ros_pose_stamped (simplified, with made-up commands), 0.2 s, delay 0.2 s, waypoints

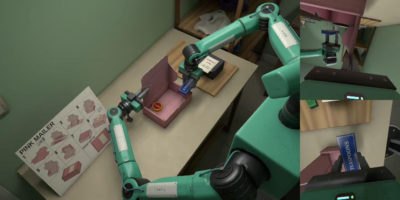R 563 -172 138, 0 0 -100, -99 -14 0, 47. L 678 28 179, 2 -100 0, 100 2 0, 7. Base. Camera 11 596 1253, 45 -40 -80, -72 -69 -6
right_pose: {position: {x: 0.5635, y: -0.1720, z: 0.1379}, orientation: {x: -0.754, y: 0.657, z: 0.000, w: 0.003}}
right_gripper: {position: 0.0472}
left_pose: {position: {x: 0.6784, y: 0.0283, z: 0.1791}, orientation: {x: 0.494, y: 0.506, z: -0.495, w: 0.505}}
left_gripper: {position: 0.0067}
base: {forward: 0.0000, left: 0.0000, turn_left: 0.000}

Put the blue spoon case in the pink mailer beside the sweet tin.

right_pose: {position: {x: 0.5746, y: -0.1184, z: 0.1375}, orientation: {x: -0.764, y: 0.645, z: 0.001, w: 0.005}}
right_gripper: {position: 0.0372}
left_pose: {position: {x: 0.6783, y: 0.0282, z: 0.1771}, orientation: {x: 0.494, y: 0.510, z: -0.490, w: 0.506}}
left_gripper: {position: 0.0003}
base: {forward: -0.0001, left: 0.0001, turn_left: 0.001}
